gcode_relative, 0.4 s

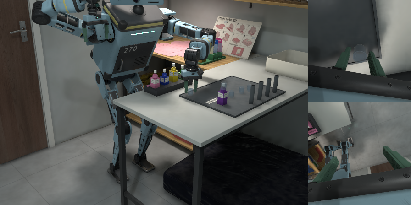R 268 -360 338, 0 0 -100, 0 -100 0, 110. L 548 65 35, -1 0 -100, -37 -93 0, 43. Base. Camera 1872 -1173 736, -74 55 -40, 59 80 0

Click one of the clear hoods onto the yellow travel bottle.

T2 G91 G1 X-0.1 Y0.1 Z-3.0 A0.1 B-0.2 C0.0 S42.8
